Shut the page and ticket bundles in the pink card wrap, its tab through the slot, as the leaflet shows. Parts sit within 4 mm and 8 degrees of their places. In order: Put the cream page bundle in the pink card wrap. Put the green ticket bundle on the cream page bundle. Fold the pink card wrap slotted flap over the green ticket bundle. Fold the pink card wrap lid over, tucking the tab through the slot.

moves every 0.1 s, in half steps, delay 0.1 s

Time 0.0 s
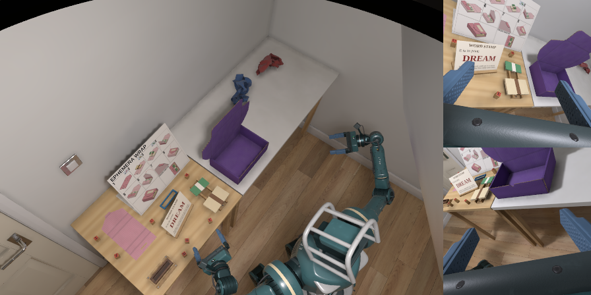C560 R651850461410542507521529593110e716875401 L495826334463539584578463551110e503874261

hold
R500494500 L500496500
R500482500e500482500 L500482500e500482500
R500466500e500464500 L500464500e500464500
R500452500e500454500 L500452500e500452498
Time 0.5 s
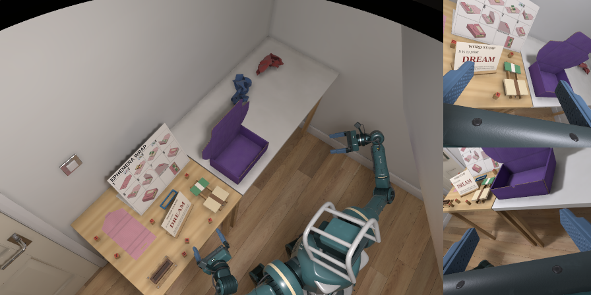C560 R651848461410542507521529593110e716873401 L495825334463539584578463551110e503872260

R500446500e501450504 L500448500e495446497
R500452500e500454502 L500454500e498452499
R500460500e500458500 L500458500e500458500
R500460500e500460498 L500458500e500460500
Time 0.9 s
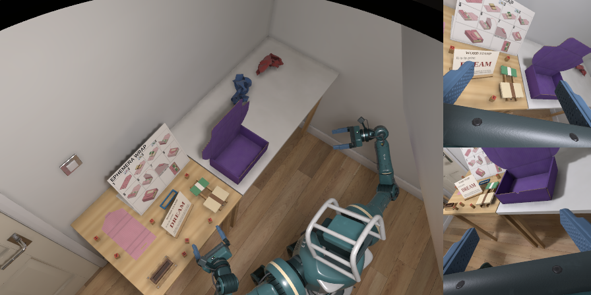C560 R651837461410543507521529593110e716863402 L495813334463539584578463551110e503861260

R500464500e500462498 L500464500e502466501
R500478500e499474496 L500480500e505482505
hold
R500500500 L500500500
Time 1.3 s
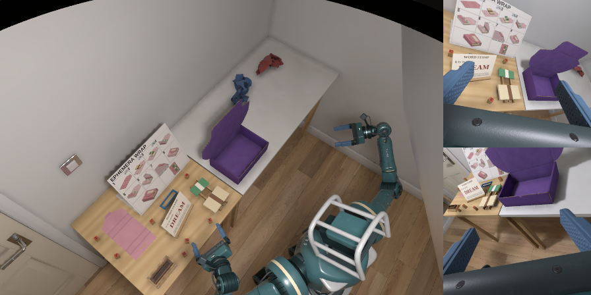C560 R651830461410542507521529594110e716855401 L495807334463539584578463551110e503855260

hold
hold
hold
R501520489502498491460
R504544476504498483460
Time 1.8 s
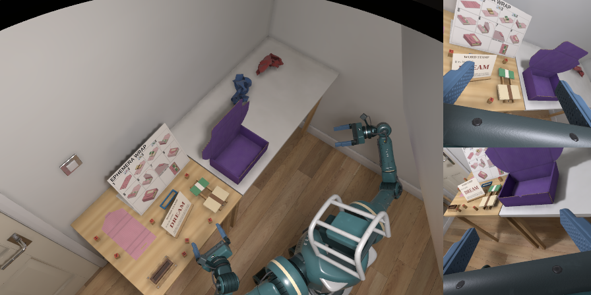C560 R651831461410542507521529593110e716855401 L495807334463539584578463551110e503855261

R507570463506496476460
R510584456507494469460
R509592452508494467460
R510594450508494465460
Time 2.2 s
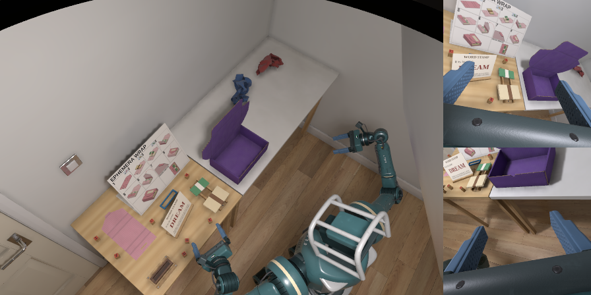C560 R652844454418557507523521595080e718860395 L495807334463539584578463551110e503855261

R510594450508494465460
R513594451508494465460
R511590454508494465460
R512582456506494467460
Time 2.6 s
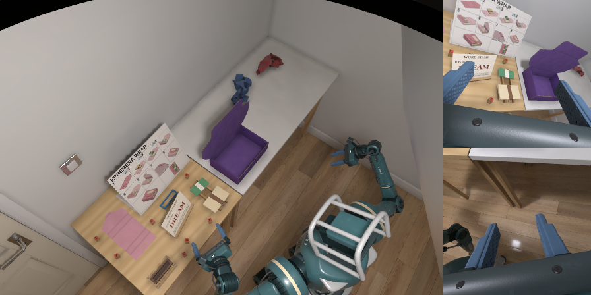C560 R655864443435575509523509597044e720867385 L495807334463539584578463551110e503855261

R508564465506494474464
R506544476504496483500
R503520489
R501506498500500498500
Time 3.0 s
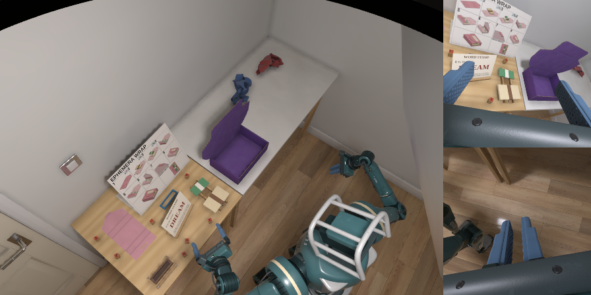C560 R656879436450586510521500598008e722869377 L495807334463539584578463551110e503855261

hold
hold
hold
L498498500
L495494505504498499500
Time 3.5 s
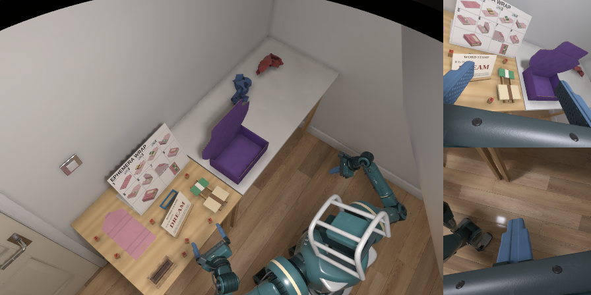C560 R657879436451587510521500598000e722869377 L495807334463539584578463551110e503855261

L492490508508496500500
L486484512514494499500
L481478515518492499500
L478472518523490500500
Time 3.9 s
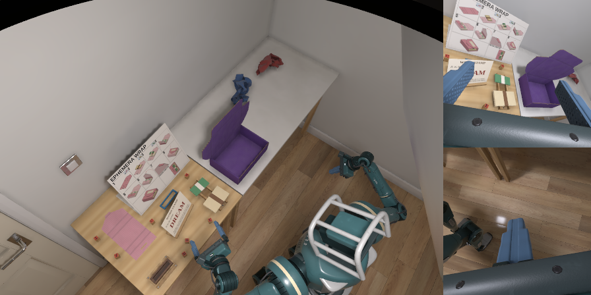C560 R657879436451587510521500598000e722869377 L492804336461533586576458551110e503855261

L474466521527490499500
L471462524531490500500
L468456522533488502500
L468450522538488503500
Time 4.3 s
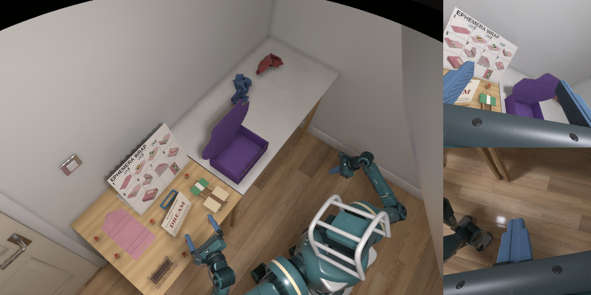C560 R657879436451587510521500598000e722869377 L487797341454515588572448546110e503857263

L472444519541488506500
L476440518544490510500
L482436517544492512500e501516520
Re494506500 L489434515545496515500e503516520
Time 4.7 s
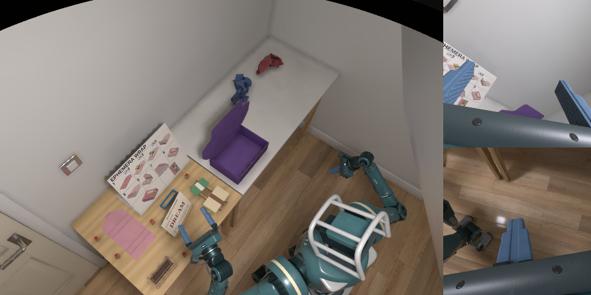C560 R657879436451587510521500598000e722869377 L481784345448487584571439535110e503859267

L500434515546498519500e502518524
L512436514547502523500e502520526
L529442515544506528500e504520526
L544450518540512529500e505520528
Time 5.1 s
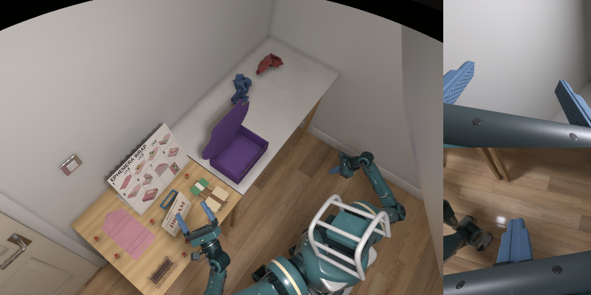C560 R657879436451587510521500598000e721870377 L482770348453452574580442514110e503862271

L560462524536516530500e506522533
L570478532531520532500e507524535
L586490540525526533500e509524537
L599504547519530534500e510524539
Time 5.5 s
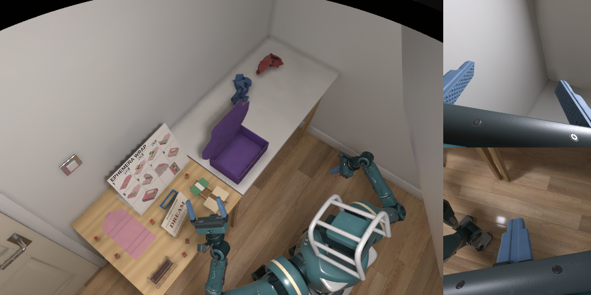C560 R657879436451587510521500598000e721870377 L495764354475427563591460490110e504866278

L615518554513534536500e512522540
L624532558505538538500e512522538
L636544559500540541500e512518540
L648560556494540543500e512518540
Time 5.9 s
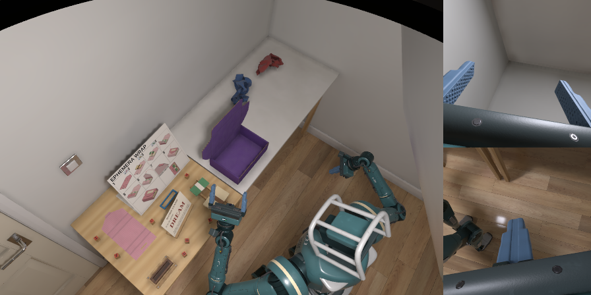C560 R657879436451587510521500598000e721869377 L520768365512420558592487463110e507871287

L659578559487542547500e513516542
L658592555481542548500e513514542
L656604547475540549500e515510542
L652614540469538549500e513508542
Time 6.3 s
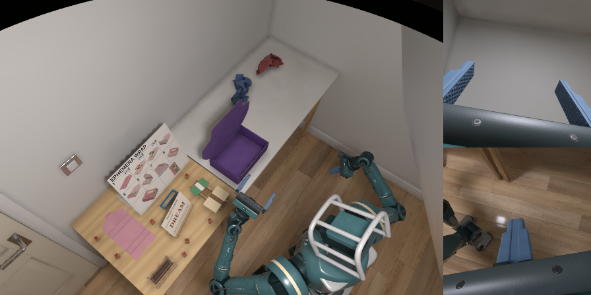C560 R657879436451587510521500598000e721870377 L553785377554437555577511437110e510875296

L650624532463538549500e512502547
L646632523454538549500e511498551
L641636512449536550500e508492558
L630636500447530550500e507486562
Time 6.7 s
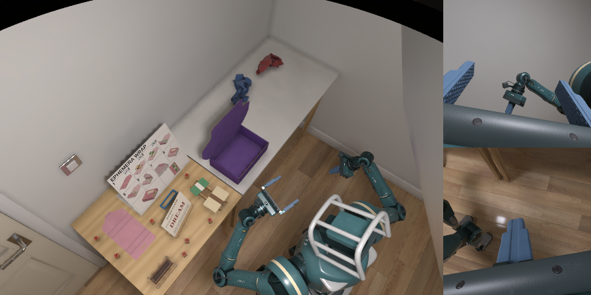C560 R657879436451587510521500598000e721869377 L586812383585477548551512415110e514877307

L610632493449522550500e507482560
L590630488451514550500e507478560
L565622488454506549500e508476556
L547616488459498550500e509476553
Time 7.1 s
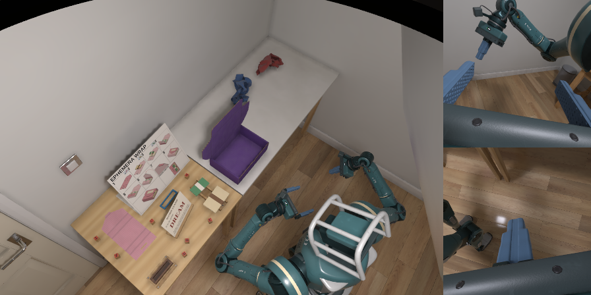C560 R657879436451587510521500598000e721870377 L608841381590525534537495407110e516874319

L530604488467492548500e510476547
L516594490472488546500
L505582495478484543500
L497572497483482537500
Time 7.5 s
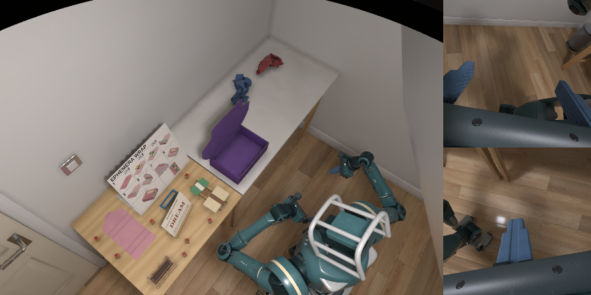C560 R657879436451587510521500598000e721869377 L613863379573562530546487412110e518869330

L491560498488482534500
L488548501493482529500e507480527
L486538501496484524500e503480522
L488530501497486521500e505484519
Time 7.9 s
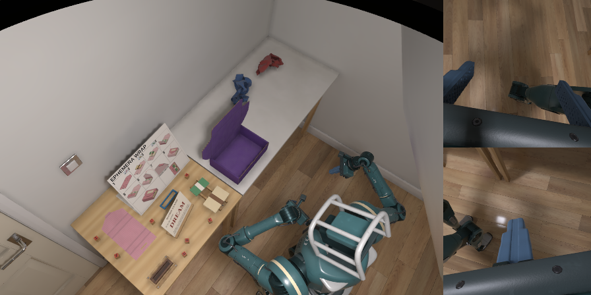C560 R657879436451587510521500598000e721870377 L611875379552579533560493421110e520866336

L490524502498488517500e506488517
L490516502499490513500
L492510502
L498504500500498502500
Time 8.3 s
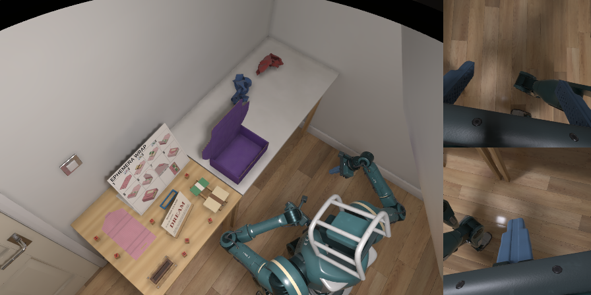C560 R657879436451587510521500598000e721870377 L609880380540584536567500426110e521863339

hold
hold
hold
B501501500
B504504502
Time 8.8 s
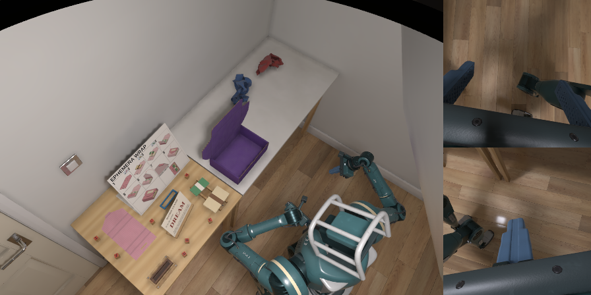C560 R657879436451587510521500598000e721870377 L609880380539585536568500426110e522863339

B509508504
B514513505
B518517507
B522521509
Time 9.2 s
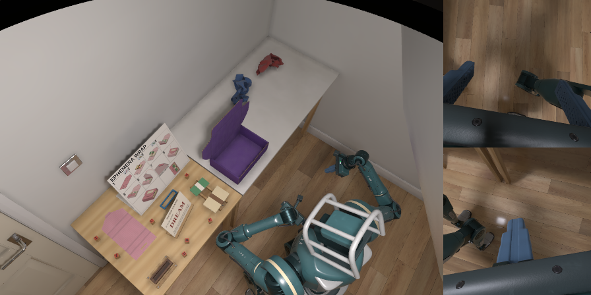C560 R649879438451587510519500598000e716870379 L602880381539585536568500427110e517863340

B526524511
B530528511
B533531513
B536534514
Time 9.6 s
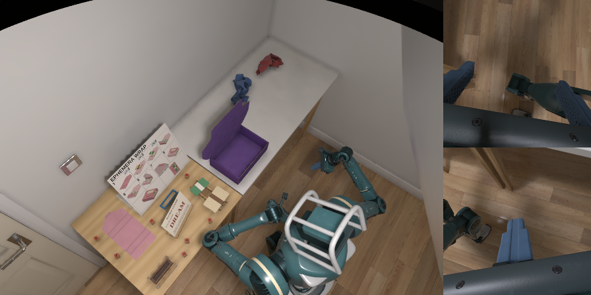C560 R630879442450586508516500599000e699870385 L585880384538585538571500429110e502863340

B538535515
B539537515
B540538516
B541539517
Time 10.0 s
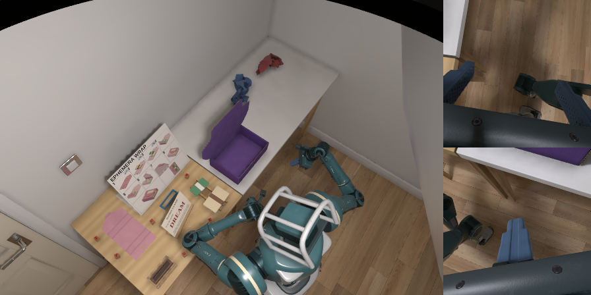C560 R602879448450587506512500599000e674870394 L559880387536585539574500433110e479863340

B542539517
B542539516
B541538516
B539537516
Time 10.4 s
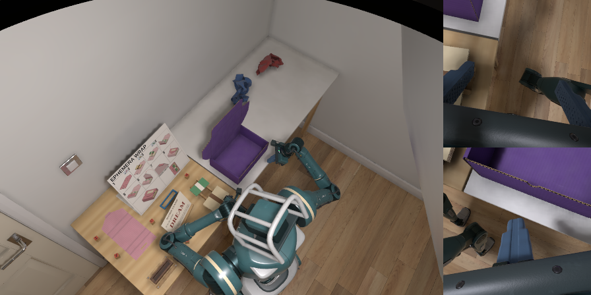C560 R571879452450587503507500600000e647870402 L532880390534585541577500436110e454863338

B537535515
B534532513
B531529512
B527526511
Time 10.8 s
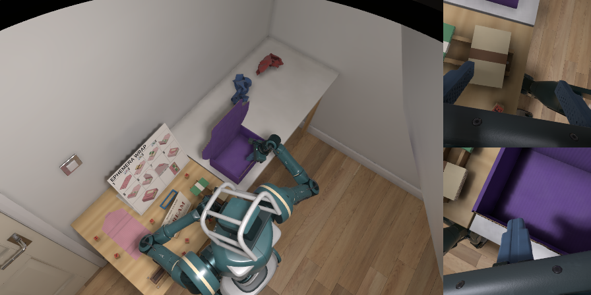C560 R544879455450587501503500600000e621870408 L508880391532584543580500440110e431863336

B524523510
B521519508
B516515506
B511510504
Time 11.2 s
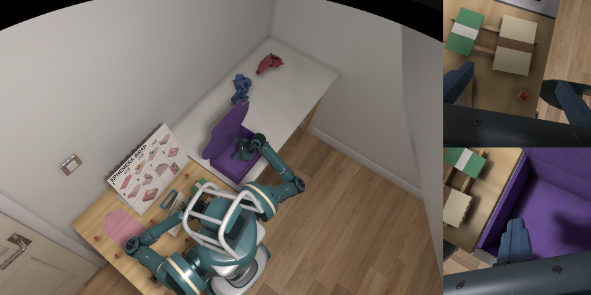C560 R527879456450587500500500600000e604870411 L492880391531584543581500442110e417863333

B507506503
hold
hold
hold
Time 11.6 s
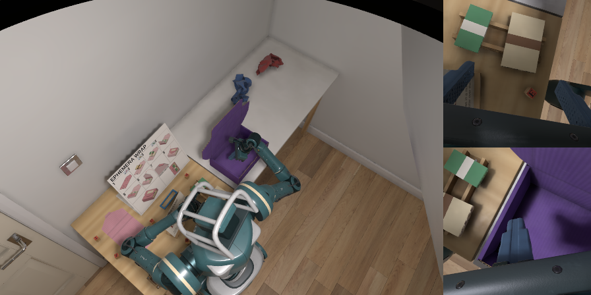C560 R523879456450587500499500600000e598870412 L489880391531585544582500443110e412863333

hold
hold
L512512516
L527524532
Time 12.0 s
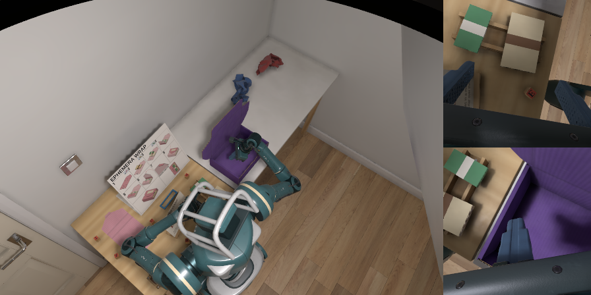C560 R523879456450587500499500600000e599870412 L489880391531585544582500443110e412863333

L544538551
L550544562
L553548565
L550546560
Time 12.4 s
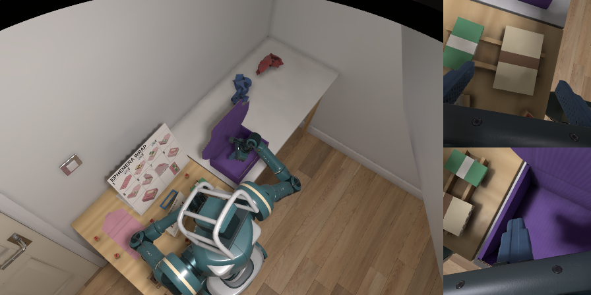C560 R523879456450587500499500600000e599870412 L498889402531585543582500442110e420866340

L532544537
L514536515
L503522503500500500500
hold
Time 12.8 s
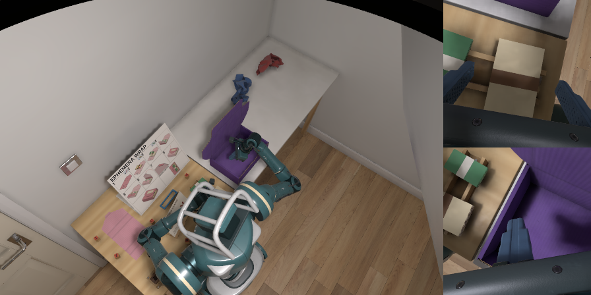C560 R523879456450587500499500600000e599870412 L504897409531585543582500442110e427869344

hold
hold
L504520499
L506538499
L504542499
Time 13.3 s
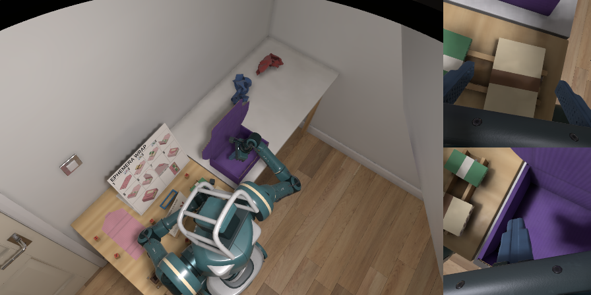C560 R523879456450587500499500600000e599870412 L504898409531585543582500442110e428870344

L502538500
L502534500
L500526500
L500516500
